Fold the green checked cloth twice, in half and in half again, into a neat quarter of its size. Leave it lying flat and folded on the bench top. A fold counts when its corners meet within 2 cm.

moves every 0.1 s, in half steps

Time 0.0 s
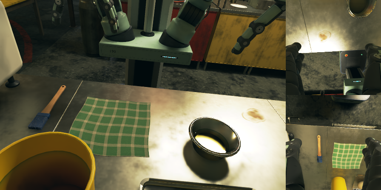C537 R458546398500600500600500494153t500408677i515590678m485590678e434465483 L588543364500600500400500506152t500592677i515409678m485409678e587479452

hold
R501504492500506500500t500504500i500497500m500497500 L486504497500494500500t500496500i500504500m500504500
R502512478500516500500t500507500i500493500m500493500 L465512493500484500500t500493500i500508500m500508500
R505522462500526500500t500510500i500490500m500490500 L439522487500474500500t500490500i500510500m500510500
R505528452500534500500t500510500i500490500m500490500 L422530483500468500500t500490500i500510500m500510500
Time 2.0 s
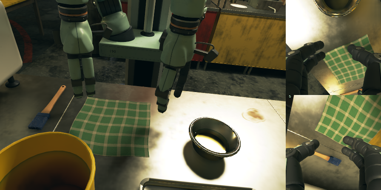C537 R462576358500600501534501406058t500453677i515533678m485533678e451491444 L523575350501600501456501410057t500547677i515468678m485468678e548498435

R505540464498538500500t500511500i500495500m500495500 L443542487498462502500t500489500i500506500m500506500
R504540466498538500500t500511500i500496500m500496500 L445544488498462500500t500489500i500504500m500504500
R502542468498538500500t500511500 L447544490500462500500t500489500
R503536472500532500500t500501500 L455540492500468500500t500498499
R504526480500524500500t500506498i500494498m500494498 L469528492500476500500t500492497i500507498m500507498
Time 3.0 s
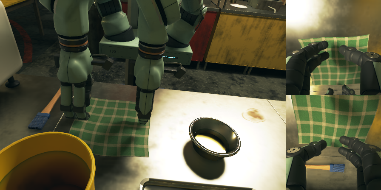C537 R464589348500600500494500400027t500474676i515523677m485523677e456503435 L506589347500600500494500400026t500526676i515478677m485477677e536512430

Rt500501500
Ri500503501m500503501
L500500500
R500504500 L500504502
R494516501 L499516504
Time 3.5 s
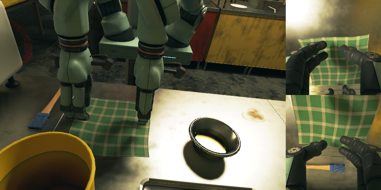C537 R464589348500600500494500400030t500473676i515526678m485526678e456504435 L506589347500600500494500400029t500527676i515475678m485475678e536511431

R489528502 L499528506
R491536502500498500500 L499536504500498500500e507502495
R496536501 L502536502
R498530500 L502530500
R498520500 L500520502
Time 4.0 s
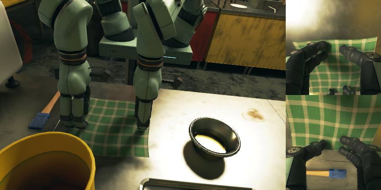C537 R462597348500600500495500400030t500473676i515525678m485525678e455505434 L506597348500600499495499400029t500527676i515475677m485475678e537512430

R500512502 L500514502
hold
Rt500499501i500501500m500501500 Li500498501
Lt500501501m500498501
Rt500500501i500498500m500499500 L500512500t500499501i500500501m500500501
R500510500t500504500i500496500m500496500 L500510500t500496501i500503501m500503501
R500508500 L500508500m500504501
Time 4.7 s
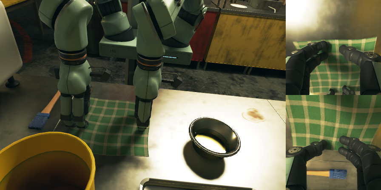C537 R462597348500600500495500400025t500476676i515523678m485523678e455506434 L506597348500600499495499400025t500525677i515477678m485477678e537511430

Rt500504500i500496500m500496500 Lt500495500i500504500m500504500
R498506500t500503501i500496501m500496501 Lt500494500i500504500m500505500
Rt500503501i500496501 Li500504500m500505500
Rt500503501i500496501m500496501 Lt500495500i500504500
Rt500504500i500495500m500495500 Lt500495500i500504500m500504500
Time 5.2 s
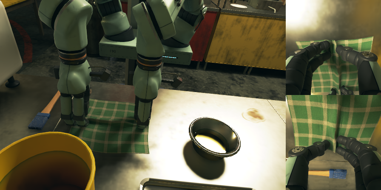C537 R462597348500600500495500400014t500481677i515517678m485517678e455505434 L506597348500600499495499400011t500517676i515483677m485484678e537511430

Rt500505500i500494500m500495500 Lt500495500i500504500m500504500
Rt500505500i500494500m500495500 Lt500496500m500504500
Rt500504500i500495500m500495500 Lt500496501i500503501m500504501
Rt500504500i500495500m500495500 Lt500496501i500503501m500504501
Rt500504500i500495500m500495500 Lt500496501i500503501m500504501
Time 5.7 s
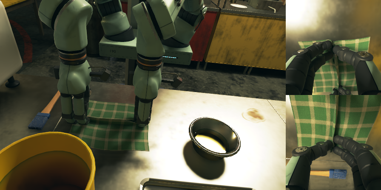C537 R462597348500600500495500400000t500488676i515509678m485509678e455505434 L506597348500600499495499400000t500509677i515488678m485490678e537511430

Ri500495500m500496500 Lt500495500i500504500m500505500
Rt500503500i500495500m500496500 Lt500495500i500505500m500506500
Rt500504500m500496500 Li500505500m500506500
Rt500499500i500499500m500498500 Lt500499500i500505500
Rt500504498i500496498m500497498 Lt500500499i500506499m500502499
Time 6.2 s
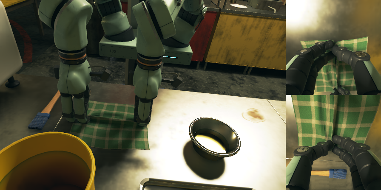C537 R462597348500600500495500400000t500489677i515506679m485507678e455505434 L506597348500600499495499400000t500507677i515493679m485494679e537511430

Rt500508497i500492497m500493497 Lt500494498i500504499m500505498
Rt500511496i500491497m500492497 Lt500490496i500505497m500507497
Ri500491497 Lt500487495i500507497m500510496
Ri500491496
Li500506497m500509496
hold
L502508498
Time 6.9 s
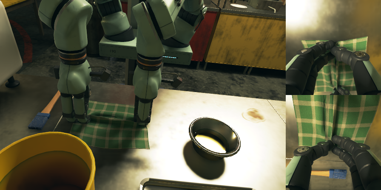C537 R462597348500600500495500400000t500490677i515505678m485506678e455505434 L506597348500600499495499400000t500504676i515495678m485495678e537511430

R500498502498500500500 L502498500i500506497
R500484502496502499500 L502486500498502500500
R497462504494504501500 L502464502494504501500
R499444506491504502500 L500444502490504500500
R499434506487506502500 L498434500488506500500e492454531
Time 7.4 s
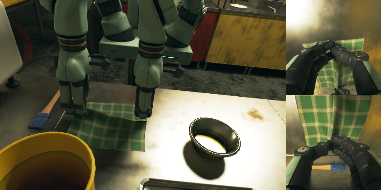C537 R462589349499600494493494400000t500490677i515505678m485506678e454499438 L506588348499600494492494400000t500503676i515494678m485495678e538506433

R499432506487508502500 L497434495487506502500e492456531
R497432508486508501500 L494432489486508501500e499462528
R497436506484508501500 L493436484484508501500t500505501i500499501m500498500
R495450505486508501500 L491450482486508501500
R495468503489506502500 L491468482487506502500t500504500
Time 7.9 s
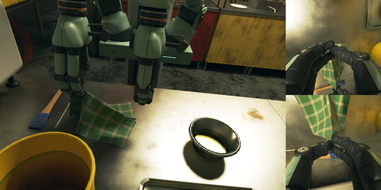C537 R461573350497598481486481403000t500490677i515505678m485506678e453486448 L504573344497598482486481403000t500505676i515494678m485494678e537497440

R498486502494504501500 L496486487492504501500i500499500
L499494496
R500498500 Li500499500m500500499
Lt500501500i500500499
Lt500499500i500501500
Li500501500m500501500
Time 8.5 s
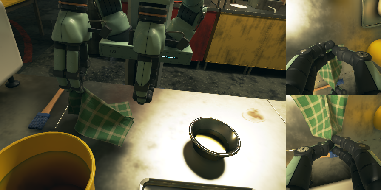C537 R461572350497598480484479403000t500490677i515505678m485506678e453484450 L504572343497598479485479403000t500506676i515494678m485494678e537496440

hold
hold
Lt500501500m500501500
Li500500499
Li500500499
hold
Lt500499500i500501500
Lm500501499
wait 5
Lm500501500
hold
hold
hold
hold
Lt500501500
Lt500501500
Lt500500499
Lt500499500
hold
hold
hold
Li500501500
Lt500501500i500500501
Lt500501500i500501500
Li500500499m500500499
Lt500499500
hold
Lt500498500i500501500m500501500
hold
hold
Lt500501500i500501500m500501500
hold
hold
hold
hold
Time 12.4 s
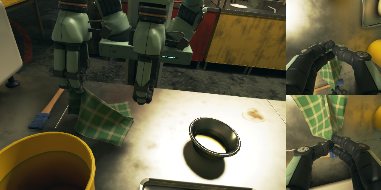C537 R461572350497598480484479403000t500490677i515505678m485506678e453484450 L504572343497598479485479403000t500507676i515494678m485494678e537496440

R494510501502498500500 L496506501502498500500
R488520500504496499500 L491512504506498499500t500505500i500495500m500495500
R482536501509496498500 L486522510510496500500t500515500i500486500m500486500
R478546500513494498500 L481528513513494498500t500519500i500487499m500487499
R480552500514494499500 L479532514514494499500t500517500i500483500m500483500
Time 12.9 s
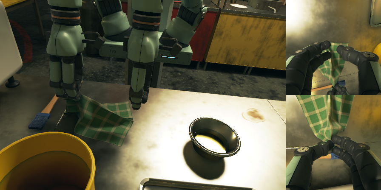C537 R457580350498599487488487402000t500490677i515505678m485506678e451488446 L500577346498599487488486402017t500522676i515483677m485483677e535500438

R480554500514494499500 L477534514514494499500
R484554499514492499500 L477534514514492499500
R486552499514492499500 L477532514514492499500t500501500
R490544500513494498500 L484528511513494498500
R496530499508496499500 L488520508508496499500
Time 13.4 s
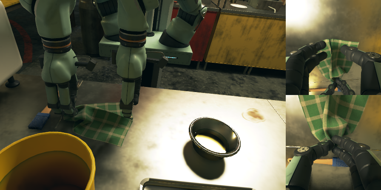C537 R453593350500600499494499400000t500490677i515505678m485506678e450500438 L495585349500600499494499400034t500529676i515473678m485473678e530513433

R498514500 L493508505
L497502504502500500500
hold
hold
hold
